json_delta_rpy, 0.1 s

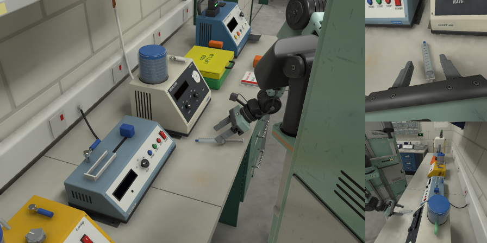R 703 25 47, 31 70 -64, 91 -40 0, 60. Camera -237 578 862, 75 -33 -58, -40 -92 0

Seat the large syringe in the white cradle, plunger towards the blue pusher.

{"arm": {"position": {"x": 1.3, "y": 2.0, "z": -5.6}, "grip": 0.47}}
